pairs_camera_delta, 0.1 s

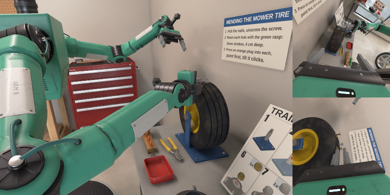R 191 -53 663, 61 -22 76, 0 -96 -27, 13. L 145 -264 924, 16 80 -57, -93 -6 -36, 110. Base. Camera 483, -6 -94 -32

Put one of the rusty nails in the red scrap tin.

R: position x=+3 y=-1 z=+4 | L: position x=+0 y=+0 z=+0 rotation rx=+0.0 ry=+0.0 rz=-0.1 | base forward=+0 left=+0 turn_left=+0.0
